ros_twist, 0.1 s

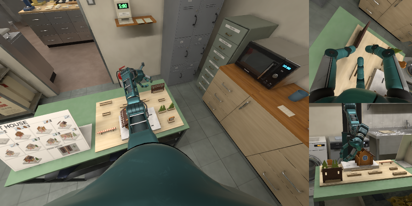R 733 38 160, 22 -61 -76, -94 -34 -1, 30, tips 0 -23 152, 20 12 152, -20 11 152. Base. Camera 103 -1 737, 59 -1 -81, -2 -100 0

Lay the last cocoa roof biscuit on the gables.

twist: {linear: {x: 0.002, y: 0.000, z: -0.104}, angular: {x: 0.00, y: 0.00, z: 0.00}}
gripper: {position: 0.030}
thumb: {thumb_x: 0.000, thumb_y: 0.000, thumb_z: 0.000}
index: {index_x: 0.000, index_y: 0.000, index_z: 0.000}
middle: {middle_x: 0.000, middle_y: 0.000, middle_z: 0.000}
cmd_vel: {linear: {x: 0.000, y: 0.000}, angular: {z: 0.00}}
